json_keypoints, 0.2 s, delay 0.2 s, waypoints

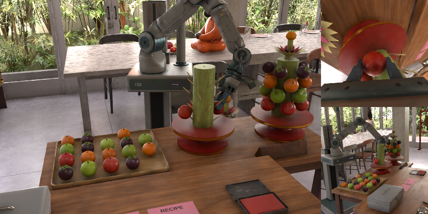R 537 306 138, 43 -44 -79, 90 21 38, 51. Base. Camera 1686 184 590, -93 -8 -37, -8 100 -2
{"arm": {"points": [485.3, 359.3, 232.5, 505.3, 298.8, 124.9, 569.1, 313.6, 151.6]}, "base": [0.0, 0.0, 0.000]}

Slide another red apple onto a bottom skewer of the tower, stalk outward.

{"arm": {"points": [486.7, 358.7, 232.6, 497.9, 295.7, 121.8, 578.1, 314.1, 154.9]}, "base": [0.0, 0.0, 0.001]}
